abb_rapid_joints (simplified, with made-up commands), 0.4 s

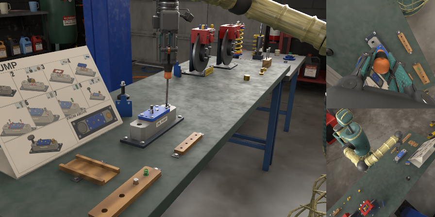R joints 109 14 92 89 109 96 -131, 694 147 244, 0 0 -100, -47 88 0, 31. Torso joints 469. Camera 326 1094 453, 35 -87 -36, -93 -38 0
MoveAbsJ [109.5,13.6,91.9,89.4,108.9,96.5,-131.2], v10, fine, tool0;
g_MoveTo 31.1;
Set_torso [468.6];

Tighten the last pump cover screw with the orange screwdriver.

MoveAbsJ [113.4,13.4,86.6,89.3,112.5,92.3,-85.7], v60, fine, tool0;
g_MoveTo 22.9;
